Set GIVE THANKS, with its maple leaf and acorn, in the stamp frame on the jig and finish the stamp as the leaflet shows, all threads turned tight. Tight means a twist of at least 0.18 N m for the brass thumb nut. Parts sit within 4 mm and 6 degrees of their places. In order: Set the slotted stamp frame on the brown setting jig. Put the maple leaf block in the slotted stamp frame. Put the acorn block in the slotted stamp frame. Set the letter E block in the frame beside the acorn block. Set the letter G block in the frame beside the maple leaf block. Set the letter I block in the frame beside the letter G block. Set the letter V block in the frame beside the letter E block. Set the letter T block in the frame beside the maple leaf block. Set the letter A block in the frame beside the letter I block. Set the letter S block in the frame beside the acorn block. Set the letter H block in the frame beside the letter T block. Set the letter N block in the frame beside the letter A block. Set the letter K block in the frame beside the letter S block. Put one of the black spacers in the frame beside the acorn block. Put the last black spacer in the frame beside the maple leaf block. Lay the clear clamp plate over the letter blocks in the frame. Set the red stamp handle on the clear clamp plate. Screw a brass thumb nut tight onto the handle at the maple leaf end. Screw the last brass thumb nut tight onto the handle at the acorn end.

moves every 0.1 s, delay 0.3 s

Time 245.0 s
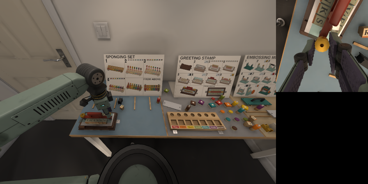C546 R459611316500600501461500592023e416551237 E500546

R500501500
R499503500
R499505500
R500506500
R500505500
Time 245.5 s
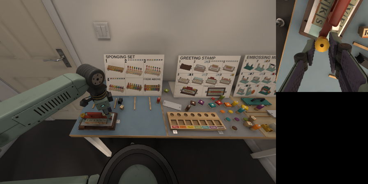C546 R459612316500600501462499592023e415551237 E500546

R500504500
R500505500
R500505500
R500504500
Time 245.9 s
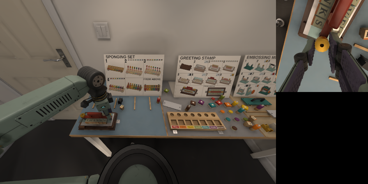C546 R459614316500600501462499592023e415552237 E500546

R500500500
hold
hold
hold
hold
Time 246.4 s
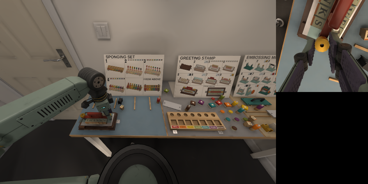C546 R459615317500600501462499592023e415553237 E500546

hold
R500500499500512500500
R500501499500526500500
R500501500500542500500
R500501500500553501500
R500501500500558501500e493526507
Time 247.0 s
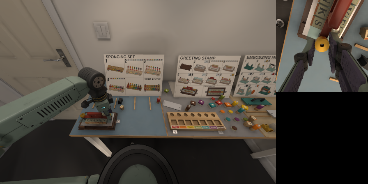C546 R459615317500600501468499595023e415553237 E500546

R500501500500559500500
R500501500500561500500
R500501500500560500500e498511504
R500501500500561500500e499504501
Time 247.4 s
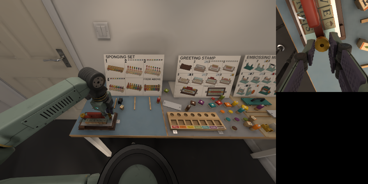C546 R459615317500600501537499593023e412561239 E500546

R500501500500560500500e499504501
R500501500500560500500e500500501
R500501500500560500500
R500501500500559500500e500497499
